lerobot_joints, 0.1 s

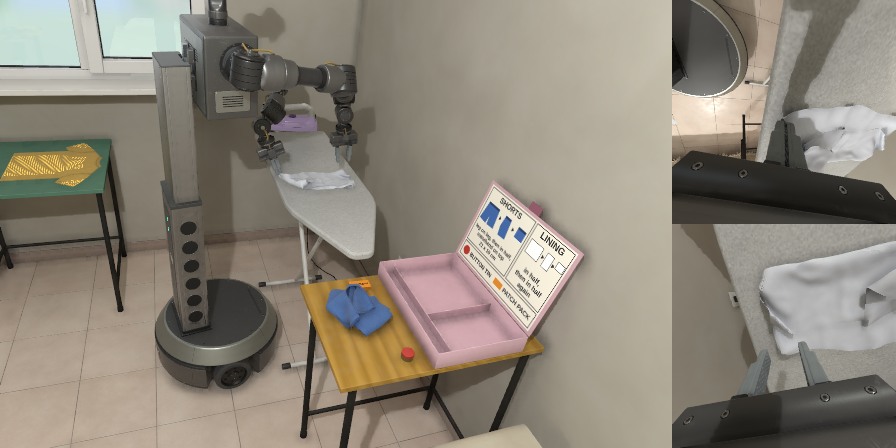R joints 83 -6 -121 62 -59 2 79, 573 -24 169, 9 -1 -100, -99 13 -9, 40. L joints 63 9 -125 119 -51 -62 87, 302 47 109, 30 -25 -92, 93 -12 34, 2. Torso joints 944. Base. Camera -396 -1722 1049, 42 74 -53, 89 -44 9
{"right_j1.pos": 82.5, "right_j2.pos": -5.7, "right_j3.pos": -120.5, "right_j4.pos": 61.7, "right_j5.pos": -59.1, "right_j6.pos": 1.8, "right_j7.pos": 78.7, "right_grip.pos": 36, "left_j1.pos": 63.2, "left_j2.pos": 8.8, "left_j3.pos": -124.9, "left_j4.pos": 118.6, "left_j5.pos": -51.3, "left_j6.pos": -62.3, "left_j7.pos": 87.1, "left_grip.pos": 2, "t1.pos": 943.6, "forward.pos": 0.0, "left.pos": 0.0, "turn_left.pos": 0.0}

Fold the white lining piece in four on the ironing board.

{"right_j1.pos": 82.7, "right_j2.pos": -3.2, "right_j3.pos": -120.0, "right_j4.pos": 64.3, "right_j5.pos": -59.2, "right_j6.pos": 0.6, "right_j7.pos": 79.8, "right_grip.pos": 36, "left_j1.pos": 63.4, "left_j2.pos": 8.0, "left_j3.pos": -124.6, "left_j4.pos": 117.8, "left_j5.pos": -50.7, "left_j6.pos": -61.3, "left_j7.pos": 85.3, "left_grip.pos": 0, "t1.pos": 943.6, "forward.pos": 0.0, "left.pos": 0.0, "turn_left.pos": 1.6}
